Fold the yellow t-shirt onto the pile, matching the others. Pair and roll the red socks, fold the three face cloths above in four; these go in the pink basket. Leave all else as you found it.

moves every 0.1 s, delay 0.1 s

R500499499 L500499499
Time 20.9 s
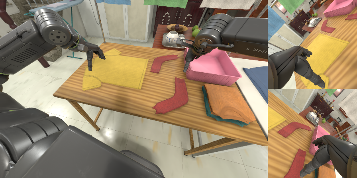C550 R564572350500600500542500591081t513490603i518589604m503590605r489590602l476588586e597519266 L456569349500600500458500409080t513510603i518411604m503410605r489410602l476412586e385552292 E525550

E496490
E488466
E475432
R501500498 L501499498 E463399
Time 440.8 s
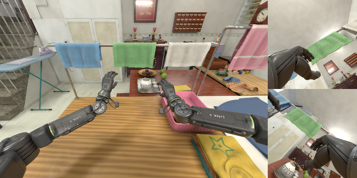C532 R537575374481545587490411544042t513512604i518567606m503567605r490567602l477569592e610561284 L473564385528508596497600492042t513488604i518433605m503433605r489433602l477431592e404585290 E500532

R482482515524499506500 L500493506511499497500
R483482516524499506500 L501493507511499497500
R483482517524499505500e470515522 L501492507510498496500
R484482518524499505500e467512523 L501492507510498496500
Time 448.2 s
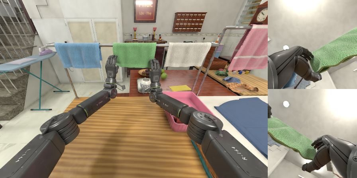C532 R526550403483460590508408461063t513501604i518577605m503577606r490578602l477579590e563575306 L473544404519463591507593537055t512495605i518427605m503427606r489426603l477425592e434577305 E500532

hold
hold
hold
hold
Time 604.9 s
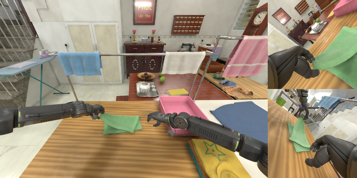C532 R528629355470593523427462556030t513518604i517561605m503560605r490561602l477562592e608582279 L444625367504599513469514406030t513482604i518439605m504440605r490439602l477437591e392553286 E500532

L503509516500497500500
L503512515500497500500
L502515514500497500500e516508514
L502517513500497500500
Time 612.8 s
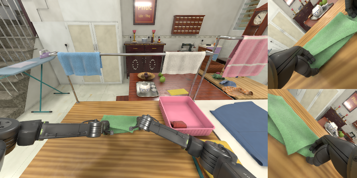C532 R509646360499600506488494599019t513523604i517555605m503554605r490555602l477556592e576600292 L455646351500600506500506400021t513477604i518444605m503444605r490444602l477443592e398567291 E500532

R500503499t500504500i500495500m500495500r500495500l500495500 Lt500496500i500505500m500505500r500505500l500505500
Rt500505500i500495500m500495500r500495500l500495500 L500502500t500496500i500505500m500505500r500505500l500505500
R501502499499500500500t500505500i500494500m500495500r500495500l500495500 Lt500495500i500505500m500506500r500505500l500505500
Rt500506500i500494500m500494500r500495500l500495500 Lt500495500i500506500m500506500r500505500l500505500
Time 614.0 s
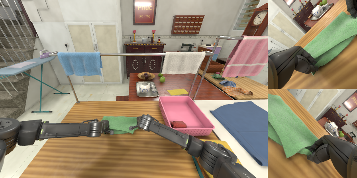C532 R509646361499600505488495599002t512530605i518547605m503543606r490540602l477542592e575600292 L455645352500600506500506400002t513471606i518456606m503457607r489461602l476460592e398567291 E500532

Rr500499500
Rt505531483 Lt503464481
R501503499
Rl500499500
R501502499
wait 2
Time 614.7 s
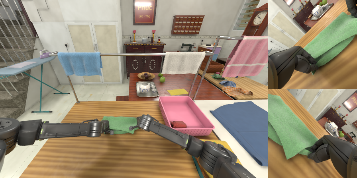C532 R509646361499600505488494599000t512533604i516547605m503544605r490540602l477541592e575601292 L455645352500600506500506400001t514470605i519457606m507456606r490462602l476460592e398567291 E500532

hold
hold
L500501499
R501503499
L500502499
R501502499
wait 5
R501500499 L499499500
R501497498 L499496500
R501492498t505531483 L499492501500501500500
R501487497 L500487502
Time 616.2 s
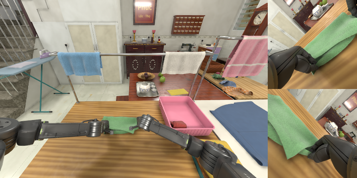C532 R509645360499600505488495599000t512533604i516547605m503544606r490540602l477541592e576600292 L455645352500600505500505400001t514470605i519457606m507456607r490462602l476460592e398566291 E500532

R501483497 L500484502500502500500
R501482496 L500483501500502500500
R501484497 L500485501
R500488498 L500487501499502500500
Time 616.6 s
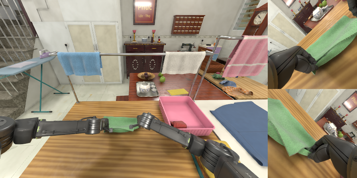C532 R509641359499600505488495599000t512533604i516547605m503544606r490540602l477541592e577599292 L455640352500600505498505400001t514470605i519457606m507456607r490462602l476460592e397564290 E500532

R500492499
hold
L500498499500500500500
hold
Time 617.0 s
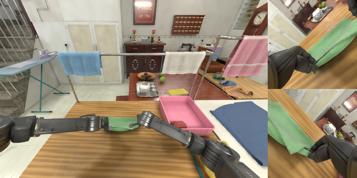C532 R509638359499600505488495599000t512533604i516547605m503544606r490540602l477541592e577598293 L455638353500600504497504400001t514470605i519457606m507456607r490462602l476460592e396562290 E500532

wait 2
R501494500500499500500 L500495503501501500500
R501488500501499501500 L500489508501502500500
R501480502502498501500 L499480514502504499500e500487501
R500473503503497501500 L499473517503506499500
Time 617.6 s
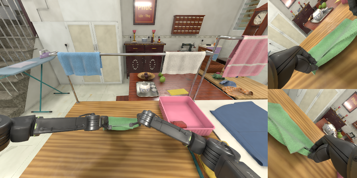C532 R509636359499600506487494599000t512533604i516547605m503544606r490540602l477541592e577598293 L455636354500600505496505400001t514470605i519457606m507456607r490462602l476460592e396562289 E500532

R500468504503496500500 L498468517504507500500
R500465504503496500500 L498465516504507500500
R499463504503497501500e503483508 L498464513504506500500
R499463504503498501500e504478510 L498463510504504499500
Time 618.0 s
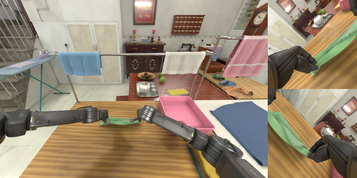C532 R509627361498600509483491598000t512533604i516547605m503544606r490540602l477541592e578595294 L454627360501600509489509401001t514470605i519457606m507456606r490462602l476460592e396557289 E500532

R499462504503499501500e506471512 L498462507504502499500
R499461504503500500500e505466514 L498460506
R499460504503500500500e503465514 L498460504503500500500
R499459504503500501500e504464512 L498460503503500500500
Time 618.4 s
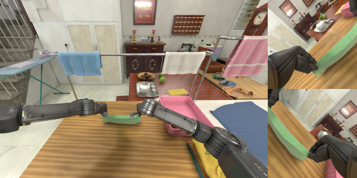C532 R508616362498599512482488598000t512533604i516547605m503544606r490540602l477541592e580587298 L453616363502599513487513402001t514470605i519457606m507456607r490462602l476460592e394552287 E500532

R498460502503500501500e503464511 L498460501503500500500
R498460499503500501500e505462509 L498460499503500500500
R498460495503500501500e504461508 L498460494503500500500
R498460491503500501500e506456506 L498460490503500500500
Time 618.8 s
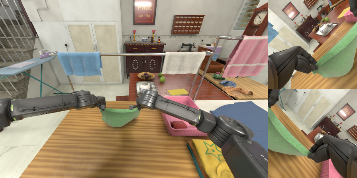C532 R507604363497599515482485597000t512533604i516547605m503544606r490540602l477541592e581576301 L452604363502599516487516402001t514470605i519457606m507456607r490462602l476460592e392547285 E500532

R498460486503500500500e506454504 L497461485503500500500
R498462482503500500500e507452502 L498462482503500499500
R499465479503500500500e507457499 L498465479503500499500
R499468477503500501500e507461497 L498468477503500499500
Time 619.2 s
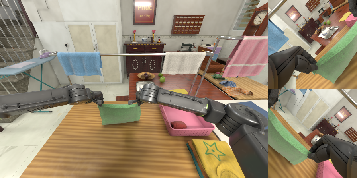C532 R507592360496598519482481597000t512533604i516547605m503545606r490540602l477541592e584562303 L452592359503598519487519403001t514470605i519457606m507456607r490462602l476460592e389543281 E500532

R500471474e508465495 L498472474503500500500
R500474471502500501500e506465494 L499475471
R500477467502500500500e506462492 L499477467502500500500
R500480465502500500500e506459490 L500480465502500500500
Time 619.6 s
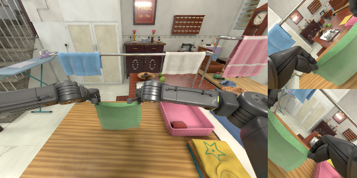C532 R506583352495598521483478596000t512533604i516547605m503545606r490540602l477541592e586551302 L451583352503597522487522403001t514470605i519457606m507456607r490462602l476460592e386540275 E500532

R500484467e504462490 L500484467
R500488472501500500500e502468491 L500488473
R501493482e500479494 L500493482501500500500
Re500487496 L501496490
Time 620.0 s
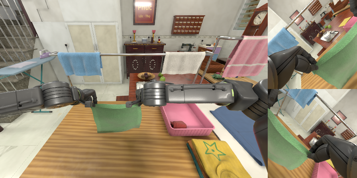C532 R506578343495597524482476595000t512533604i516547605m503545606r490540602l477541592e588539299 L451578343503597524487524404001t514470605i519457606m507456607r490462602l476460592e382540269 E500532

hold
hold
hold
hold
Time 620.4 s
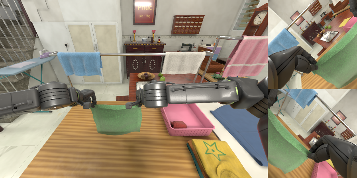C532 R506578342495597523483476596000t512533604i516547605m503545606r490540602l477541592e588535298 L451578341504597525487525404001t514470605i519457606m507456607r490462602l476460592e381540268 E500532

hold
hold
hold
hold
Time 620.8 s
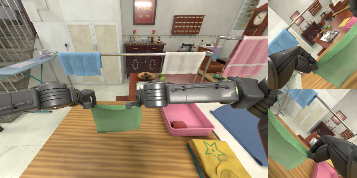C532 R506577342496597523483476596000t512533604i516547605m503545606r490540602l477541592e588535298 L451578341504597525487525404001t514470605i519457606m507456607r490462602l476460592e381540268 E500532

L501499499
hold
hold
hold
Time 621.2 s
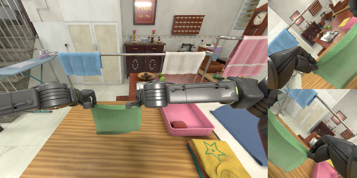C532 R506578342496597523482476596000t512533604i516547605m503545606r490540602l477541592e588535298 L451578341504597524487525404001t514470605i519457606m507456607r490462602l476460592e381540268 E500532

hold
hold
hold
hold
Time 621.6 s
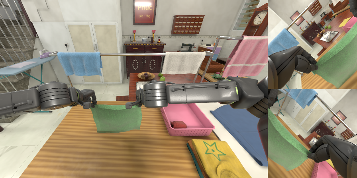C532 R506578342496597523482476596000t512533604i516547605m503545606r490540602l477541592e588535298 L451578341504597524487525404001t514470605i519457606m507456607r490462602l476460592e381540268 E500532

hold
hold
hold
hold
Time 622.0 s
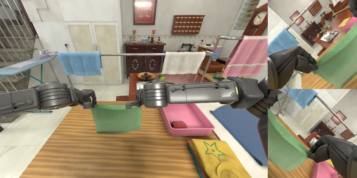C532 R506578342496597523483476596000t512533604i516547605m503545606r490540602l477541592e588535298 L451578341504597524487525404001t514470605i519457606m507456607r490462602l476460592e381540268 E500532

hold
hold
hold
hold
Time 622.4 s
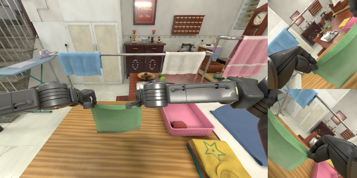C532 R506578342496597523482476596000t512533604i516547605m503545606r490540602l477541592e588535298 L451578341504597524487525404001t514470605i519457606m507456607r490462602l476460592e381540268 E500532

R501505495e500497499 L501505496
R501511492e499492498 L501511493
R501519490e497492499 L500519491499500500500
R501524492e497498501 L500523493
